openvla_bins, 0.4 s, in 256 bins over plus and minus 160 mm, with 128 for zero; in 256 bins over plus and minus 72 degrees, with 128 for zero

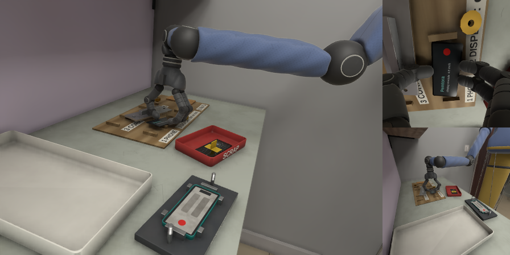R -89 -23 807, -15 95 27, 87 26 -43, 45, tips 0 -35 160, 15 33 160, -15 33 160. Base. Camera 318, 11 -92 -39

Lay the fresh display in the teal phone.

130 109 117 129 120 125 51 128 129 127 128 128 128 128 128 128 128 128 128
